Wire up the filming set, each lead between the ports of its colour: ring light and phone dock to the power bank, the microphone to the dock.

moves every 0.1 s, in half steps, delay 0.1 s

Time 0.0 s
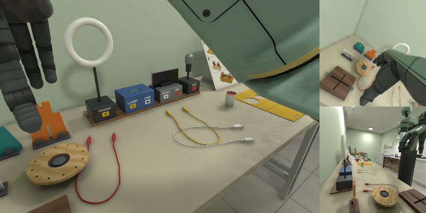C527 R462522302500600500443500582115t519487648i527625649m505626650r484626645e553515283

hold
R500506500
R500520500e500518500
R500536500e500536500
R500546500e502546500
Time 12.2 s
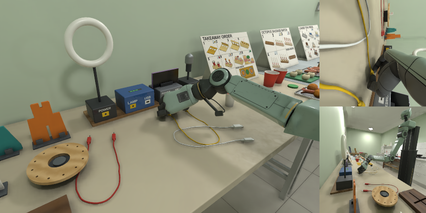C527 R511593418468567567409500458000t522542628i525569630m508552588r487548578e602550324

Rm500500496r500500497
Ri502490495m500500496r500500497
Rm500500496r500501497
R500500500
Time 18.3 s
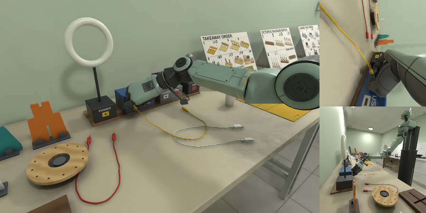C527 R476584416454569555418492443000t526542628i525568630m508555575r486552567e581532340

R497502506i502485491
R502502498
R505502495
R505500495
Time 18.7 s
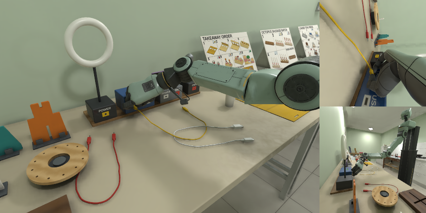C527 R476584416454569556418492443000t524543628i525569631m508555575r486552567e581533340

R505500495
hold
hold
R502500500t501508496i502492495
R500500502t500500499i500499500
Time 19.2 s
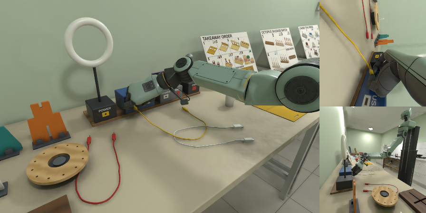C527 R476584416454569556418492443000t524543629i524569631m508555575r486552567e582533340

R499500504t500499500i500501500
Rt500499500
Rt500499500i500501500
Rt500499500i500501500
Rt500495500i499505499m500500501r500500501
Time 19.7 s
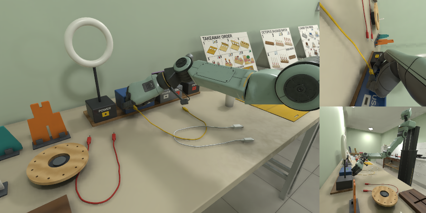C527 R476584416454569556418492443002t525541629i524570631m508555575r486552567e581533340

Rt499493500i499508499m500499506r500500504
R500500500t498495500i499506499m500497509r501498507
R502496498t498499500i500501500m500498509r501496511
R508480489500502500500t499498500i500502500m500500507r501498509
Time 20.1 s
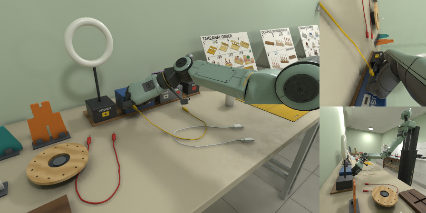C527 R476584416454569556418492443011t524535628i523578630m508553581r486551571e581533340

R517462480500504500500t499496500i499503500m500501505r500499506
R534462477498514498500r500500501
R548468481497524495500i500502500
R553476482497532495500m500500501
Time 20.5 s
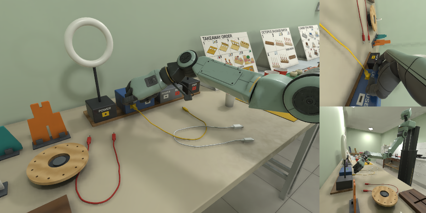C527 R480578413458570558415492447015t522532628i523580630m508553589r487549581e585539335

R566484482497542493500
R578494480497550493500
R584498481497554493500
R586500483497556491500
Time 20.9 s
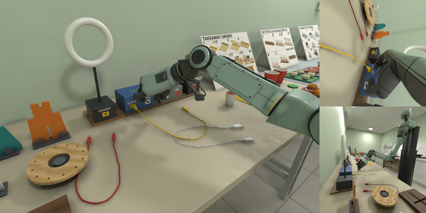C527 R496574409479573565403495475016t522531628i523581630m508553590r487549580e594548322

R588502484499560492500
R590504484499560492500
R592504482499562492500
R596504481501566492500
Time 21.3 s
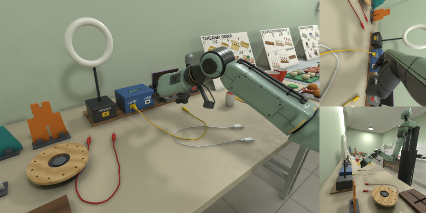C527 R517574406511575566402499518016t522531628i523581630m508553590r487549580e601554311

R597506479503566492500
R597510479503566492500
R597512479503566492500
R597514479505568493500
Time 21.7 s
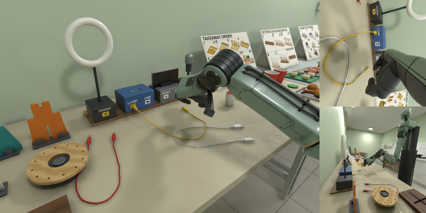C527 R539576401543573553421502562016t522531628i523581630m508553590r487549580e605556305

R593518478505566493500
R593522478505564493500
R586526481505560493500
R572528483503550492500
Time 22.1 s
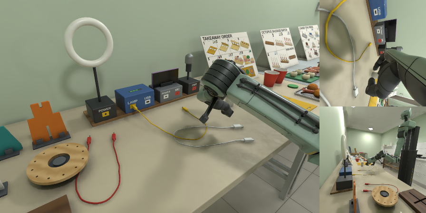C527 R561579396566570528460501592016t522531628i523581630m508553590r487549580e606556303

R553524486501538492500
R538518490501526494500
R521512493501516496500
hold
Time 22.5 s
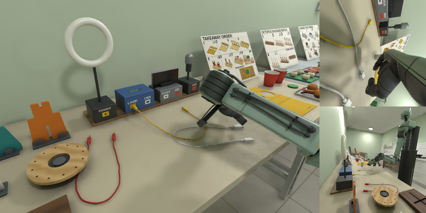C527 R574584392573567510487500599016t522531628i523581630m508553590r487549580e605556305

hold
hold
hold
R500516500t500501500i500499500
